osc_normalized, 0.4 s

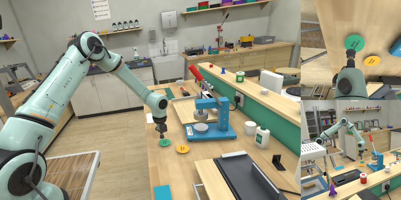R 646 342 906, -1 0 -100, 95 31 -1, 40. Camera 605 -379 1423, 1 92 -39, 99 -7 -13

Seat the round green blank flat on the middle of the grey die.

[0.001, -0.007, -0.145, -0.010, -0.009, 0.000, 1.00]
